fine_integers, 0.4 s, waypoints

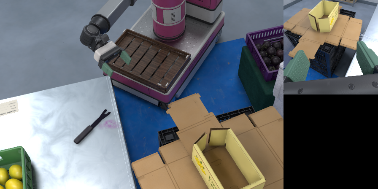R 913 352 319, 24 93 -29, 97 -19 18, 92. Camera 1724 1093 1594, -46 -37 -81, -53 84 -8
91270,35239,31877,-15429,-14460,-13160,9186

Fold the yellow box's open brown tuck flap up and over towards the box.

85367,38874,26959,-14093,-18180,-13369,5486
